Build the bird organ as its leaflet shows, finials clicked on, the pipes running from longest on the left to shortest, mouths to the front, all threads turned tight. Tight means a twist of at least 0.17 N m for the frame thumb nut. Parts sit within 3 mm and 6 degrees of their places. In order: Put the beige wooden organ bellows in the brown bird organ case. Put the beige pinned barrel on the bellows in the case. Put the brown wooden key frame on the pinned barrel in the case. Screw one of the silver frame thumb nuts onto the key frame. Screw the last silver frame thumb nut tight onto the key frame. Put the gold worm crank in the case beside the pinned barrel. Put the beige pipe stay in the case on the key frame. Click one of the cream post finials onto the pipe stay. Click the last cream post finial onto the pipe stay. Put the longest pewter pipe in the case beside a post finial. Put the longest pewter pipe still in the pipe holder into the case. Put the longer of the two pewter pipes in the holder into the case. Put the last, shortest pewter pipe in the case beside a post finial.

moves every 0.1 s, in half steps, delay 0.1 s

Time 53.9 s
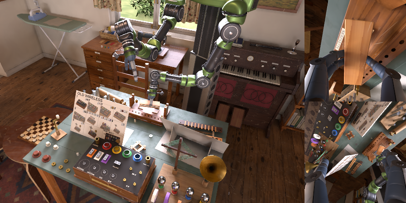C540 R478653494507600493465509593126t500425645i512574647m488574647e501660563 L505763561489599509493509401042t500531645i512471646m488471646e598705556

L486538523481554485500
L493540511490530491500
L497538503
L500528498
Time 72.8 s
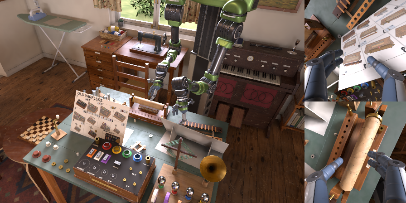C540 R507749564456588483484511598059t500461646i512538646m488538646e558700669 L549720477493599512538514409058t500538645i512463647m488463647e603705537

R552468455540428567500 L507388391497516512500
R554476453538426566500 L507388391497516512500
R555482451536424566500 L507388391499516512500
R554488453536422564500 L507390391499516512500
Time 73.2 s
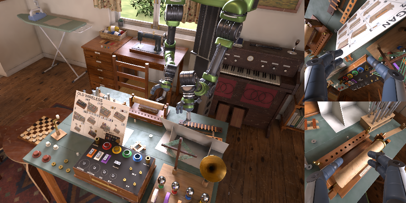C540 R515742557432570477447475581059t500461646i512538646m488538646e545701667 L550700459487598512528515405058t500538645i512463647m488463647e595699522

R555494451534422564500 L508388389499516512500
R555496451535420562500 L508388389499516512500
R555500451535420562500 L508388389499516514500
R555502451533418561500 L507388391499516514500
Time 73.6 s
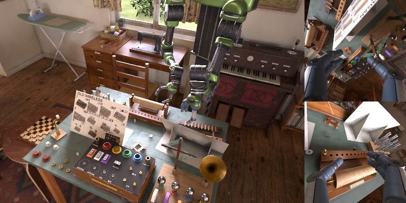C540 R525740548425549455434438543059t500461646i512538646m488538646e539703663 L551680441481597513518517403058t500538645i512463647m488463647e590687503

R555506451533418559500 L507390391499516512500
R553506451533416559500 L506396397499514512500
R551508450534416557500 L506406407502512511500
R551510450534414557500 L505428427500510508500
